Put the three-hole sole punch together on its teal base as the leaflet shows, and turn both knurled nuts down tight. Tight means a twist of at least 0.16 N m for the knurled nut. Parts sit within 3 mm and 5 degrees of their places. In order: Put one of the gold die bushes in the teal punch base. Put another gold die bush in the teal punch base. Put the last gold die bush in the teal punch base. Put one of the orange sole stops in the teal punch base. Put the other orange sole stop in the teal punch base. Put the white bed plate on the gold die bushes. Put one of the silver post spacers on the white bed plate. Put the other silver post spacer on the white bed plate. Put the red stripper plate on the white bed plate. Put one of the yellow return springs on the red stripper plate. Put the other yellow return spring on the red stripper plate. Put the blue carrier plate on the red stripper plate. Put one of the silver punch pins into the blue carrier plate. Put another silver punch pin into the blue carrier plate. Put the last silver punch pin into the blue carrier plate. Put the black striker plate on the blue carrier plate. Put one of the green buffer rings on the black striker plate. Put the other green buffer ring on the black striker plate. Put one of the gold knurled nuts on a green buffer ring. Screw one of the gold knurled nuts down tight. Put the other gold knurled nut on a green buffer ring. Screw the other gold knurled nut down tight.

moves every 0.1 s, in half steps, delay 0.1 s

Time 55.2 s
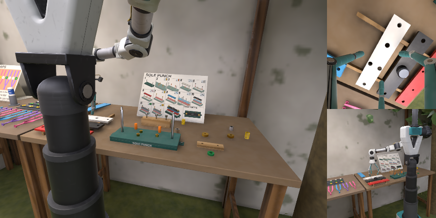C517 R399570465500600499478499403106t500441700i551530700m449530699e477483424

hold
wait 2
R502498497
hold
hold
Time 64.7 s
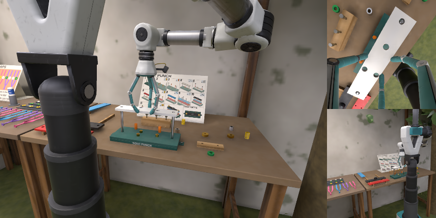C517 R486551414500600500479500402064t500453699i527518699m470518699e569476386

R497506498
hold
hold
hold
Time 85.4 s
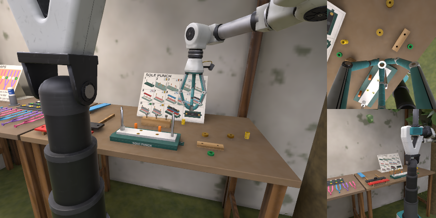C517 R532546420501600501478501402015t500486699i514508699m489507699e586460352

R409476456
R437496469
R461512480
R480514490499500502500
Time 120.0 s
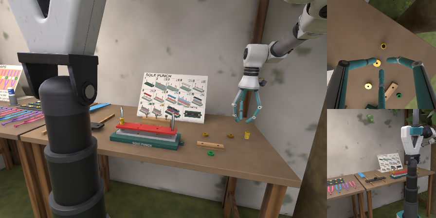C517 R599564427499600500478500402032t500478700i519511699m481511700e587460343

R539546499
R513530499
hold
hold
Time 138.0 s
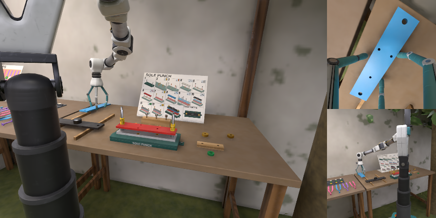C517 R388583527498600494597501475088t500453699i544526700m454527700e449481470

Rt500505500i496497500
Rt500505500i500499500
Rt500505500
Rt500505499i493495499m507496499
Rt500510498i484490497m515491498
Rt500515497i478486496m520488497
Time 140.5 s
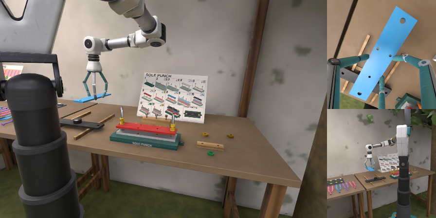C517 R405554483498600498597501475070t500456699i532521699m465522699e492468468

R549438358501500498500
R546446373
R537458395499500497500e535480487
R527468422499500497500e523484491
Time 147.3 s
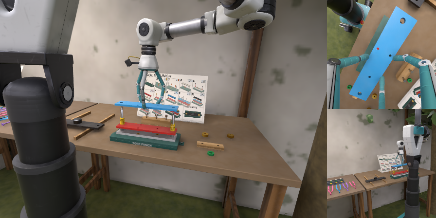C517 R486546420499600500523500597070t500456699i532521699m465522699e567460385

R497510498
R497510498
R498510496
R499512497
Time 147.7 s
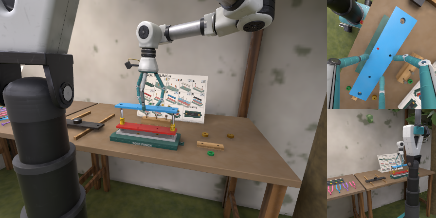C517 R486548420499600500523500597070t500456699i532521699m465522699e567461385

R498510499
R498510499
R497510498
R498510496
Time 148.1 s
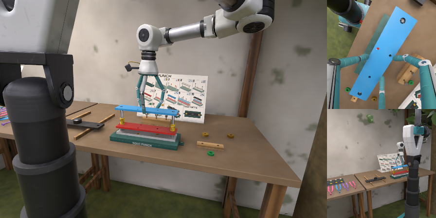C517 R486551421499600500523500597070t500456699i532521699m465522699e566462385

R498510496
R497508498
hold
hold
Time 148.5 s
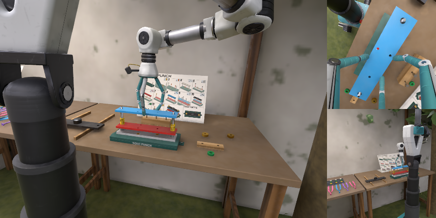C517 R486553420499600500523500597070t500456699i532521699m465522699e566463385

hold
hold
R498514499
R498530499
R498542496
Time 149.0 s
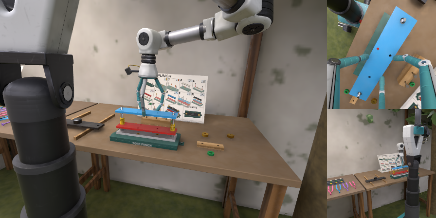C517 R486555420499600500523500597070t500456699i532521699m465522699e566464385

R498540496t500514498i498493499m500494500
R498528496t500505500i500497500m500498500
Rt500499500i501500500m499500500
Rt500498500i502500500m499500500
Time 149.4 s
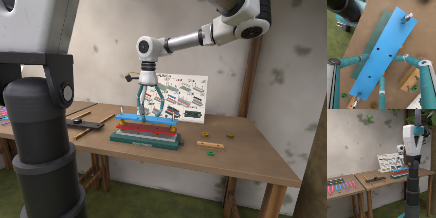C517 R486561420499600500523500597071t500456699i532523699m464523699e565466385

Rt500498500i503500500m498500500
Rt500498500i503500500m497501500
R498498499t500495500i507503500m494502500
Rt500490500i515506500m489505500
Ri514506500m490504500
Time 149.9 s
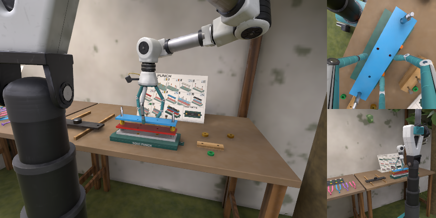C517 R486562420499600500523500597079t500451700i536524699m461524699e565466385

Ri508503500
Ri502500500
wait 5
R499498497
hold
hold
hold
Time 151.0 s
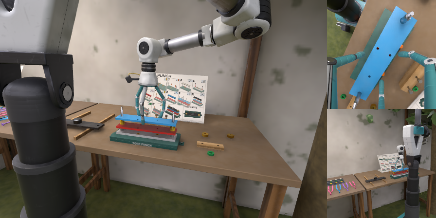C517 R486562420499600500523500597101t500443700i549529699m451528699e565466385

R498478499t500503500i497498500m503498500
R501460503500502500500t500508500i493496500m508495500
R512448522501512498500t500512500i489494500m511494500
R524452540500526500500t500512500i489494500m511494500
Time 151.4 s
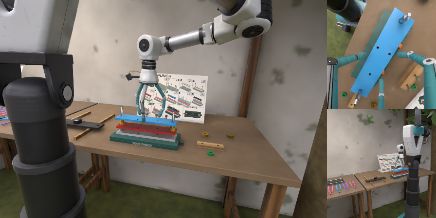C517 R487558421499600500523500597088t500449700i545526699m457525699e566465385

R534464558500546500500t500512500i490494500m510494500
R540478566498562499500t500512500i490494500m510494500
R543490570498572499500t500512500i490494500m510494500
R543496573499578497500t500512500i490494500m510494500
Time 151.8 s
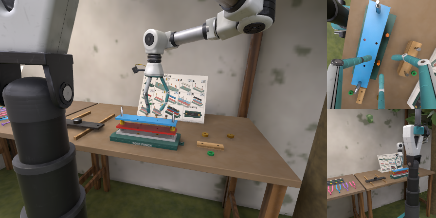C517 R493553430499600500548501588057t500466700i531518699m470517699e567462384

R543502573501578498500t500512500i490494500m510494500e498494506
R543506573501578498500t500505500i490494500m509495500
R543510570501578498500t500505500i496498500m504498500
R541516569500578500500t500501500m499500500
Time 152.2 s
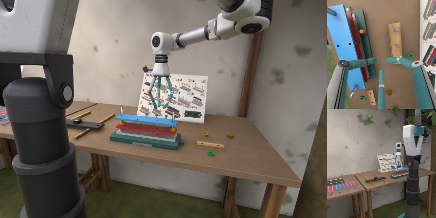C517 R500554443500600500582501558029t500478700i518511699m482510699e566462386

R539526565501570498500t500506499i495497499m504497499
R537536557501558498500t500502500i498499500m501499500
R524542540501538498500t500503499i496498499m504498499
R514542523503520499500t500499501i501500501m500501501
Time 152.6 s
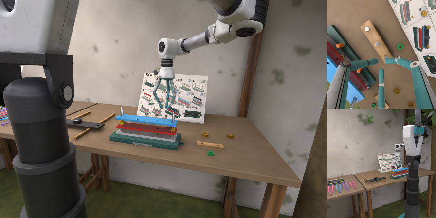C517 R507559454500600499598500522023t500482699i515509699m484509699e564464388

R505530508503508499500
R500514500
hold
hold
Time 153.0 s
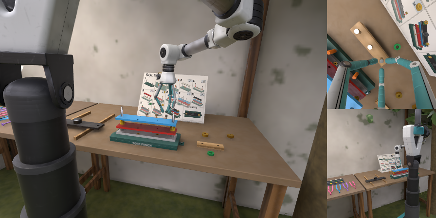C517 R509564456500600500599500516024t500482700i516509700m484510700e562467389

hold
hold
R498510499
R498524499
R497532498
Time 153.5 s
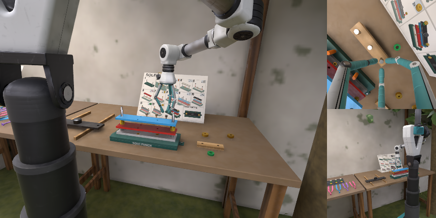C517 R509564456500600500599500516024t500482700i516509700m484510700e562467389

R497530498
R498520496
hold
hold
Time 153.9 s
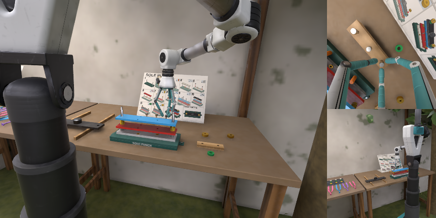C517 R508569456500600500599500516024t500482700i516509700m484510700e561469390

Rt500504500i497498500m502498500
Rt500507500i495497500m504497500
Ri495497500m504497500
Rt500507500i495497500m505497500
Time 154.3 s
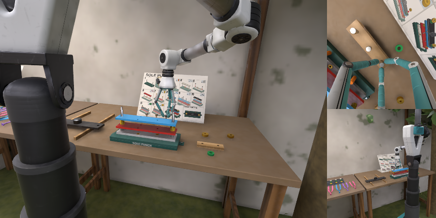C517 R508570456500600500599500516014t500488700i512506700m488507700e561469390

Rt500507500i495497500m505497500
Rt500503499i497499499m502499499
Rt500506497i490495496m509495496
Rt500511495i484491493m515491493
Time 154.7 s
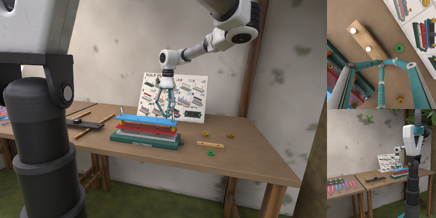C517 R508570456500600500599500516011t500490700i511506700m489507700e561469390

Rt500514494i481489491m519489492
hold
Rt500512495
Ri482490492
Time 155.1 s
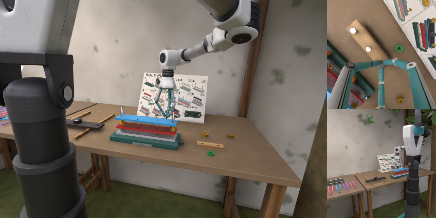C517 R508570456500600500599500516008t500492699i509505699m489506699e561469390

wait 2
R498474499
R498450496
R494420484500506500500
R488408464500518500500
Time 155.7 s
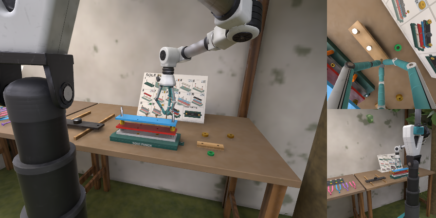C517 R509565456500600500599500516008t500492699i509505699m489506699e562468390

R482406436500544500500
R476416411500568500500
R471430393500588500500i482491492m519490492
R468438387499598502500
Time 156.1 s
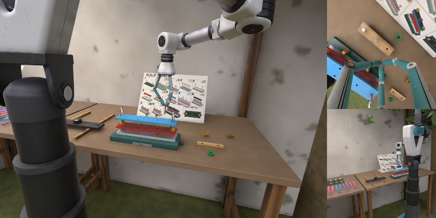C517 R506551445500600501599500490008t500492699i509505699m489506699e567462384

R468446384497602501500
R468452384497602501500e524476451
R469462392497594501500e522476455
R474474404497584501500
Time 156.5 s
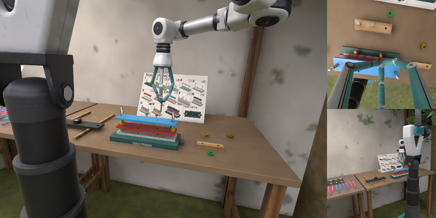C517 R501542427500600501578501437008t500492699i509505699m489506699e571459375

R481494430497558501500
R488512456498532499500
Rt500511496i481492492
R495508492
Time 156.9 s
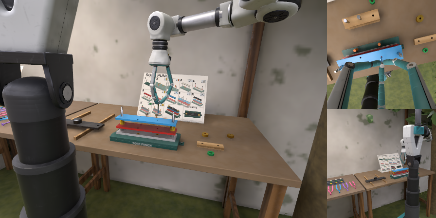C517 R498541415500600500554500416008t500492699i509505699m489506699e573457371

hold
hold
hold
R496500500498500499500
R494506501496500500500
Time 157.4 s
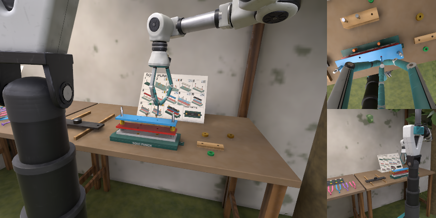C517 R498542415500600500554500416008t500492699i509506699m489506699e573457371

R495510504492500497500
R495512504491500496500m520491492
R495512504
R496512500
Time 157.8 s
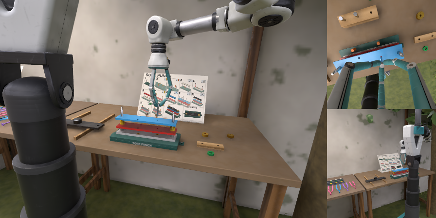C517 R498544416502600496554495416008t500492699i509506699m489506700e572459374

R498512499
R498512496
R497512498
R497512498
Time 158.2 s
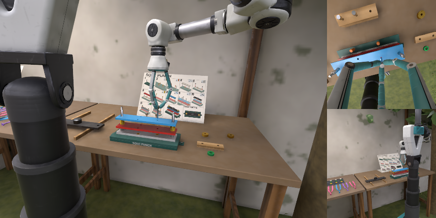C517 R498547416502600495553494416008t500492699i509506699m489507700e571460375

R498512499t499510497m520491491
R498512499
R498512499
R498498499
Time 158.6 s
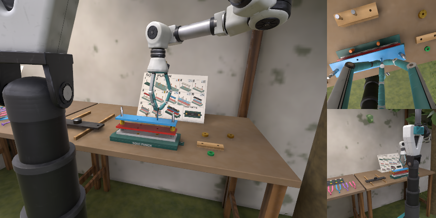C517 R497548416502600495554495416008t500492699i509506699m489507699e571461375

R499496497
hold
hold
hold
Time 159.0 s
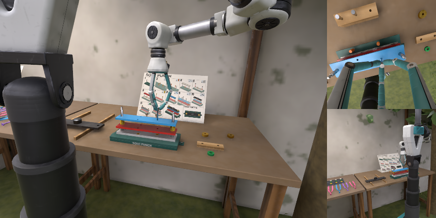C517 R498548416502600495554495416008t500492699i509506699m489507699e571461375

R497498498
R497496498
R498484496502500501500
R499470494504500500500
R501462491508500503500
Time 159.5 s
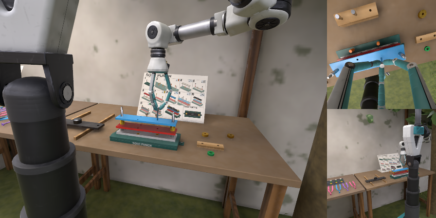C517 R498548416502600495554495416008t500492699i509506699m489507699e571461375

R501462491509500504500
R500472493
hold
hold
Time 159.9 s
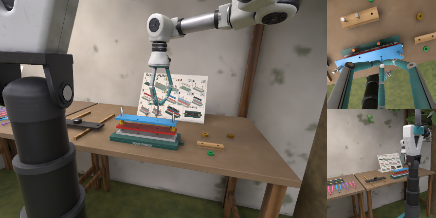C517 R498542415500600500554500416008t500492699i509506699m489507699e573458371

hold
hold
R497500501498500499500
R496504502496500500500
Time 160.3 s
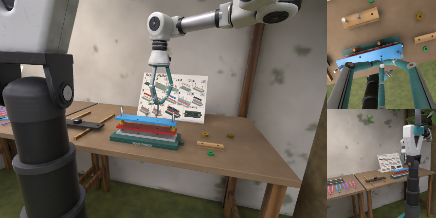C517 R498542415500600500554500416008t500492699i509506699m489507699e573457371

R495508504494500498500
R496512502
R497512501
R497512498
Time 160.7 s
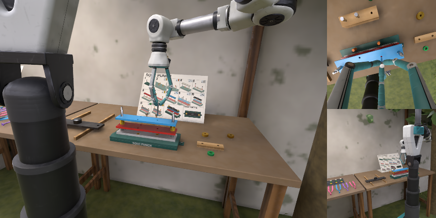C517 R498543416500600497553497416008t500492699i509506699m489507699e572459373

R497512498
R497512498
R498512499
R498512499
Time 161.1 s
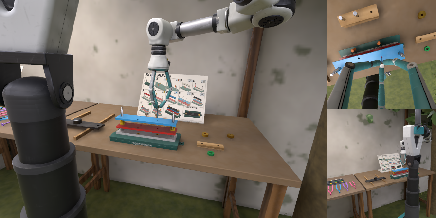C517 R498546416500600497554497416008t500492699i509506699m489507699e572460373

R498512499
R498512499t499509497i481493492m521491492
R497512498
R497512498
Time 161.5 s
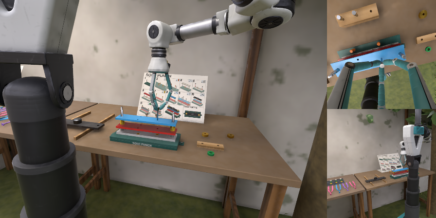C517 R498548416501600497553497416008t500492699i509506699m489507699e572460373

R497510498
R498510499
R498512499
R498512496
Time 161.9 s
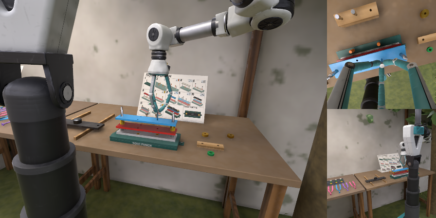C517 R498550416500600497553497416008t500492699i509506699m489507699e572461373

R498512496
R497512498
R497512498
R497512498
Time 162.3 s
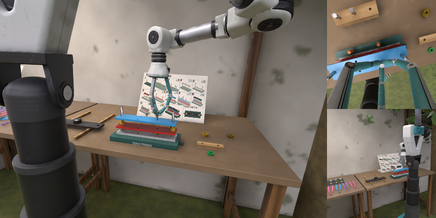C517 R498553416501600497553497416008t500492699i509506699m489507699e571462374

R498512499
R498512499
R498512499
R497512498
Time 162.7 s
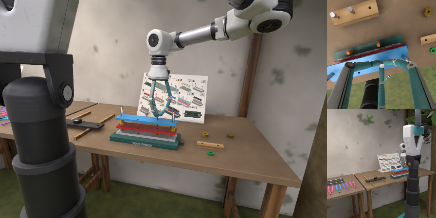C517 R498555416501600497553497416008t500492699i509506699m489507699e571463374

R497510498
R497510498
R498512499
R499512497
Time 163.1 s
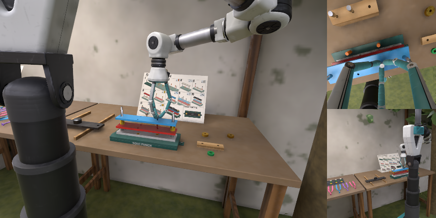C517 R498558416501600497554497416008t500492699i509506699m489507699e571464374

R499510497t499505498i489496496m512495495
Rt500501500i499500500m501500500
Rt500499500i501500500m499500500
Rt500498500i501501500m499501500
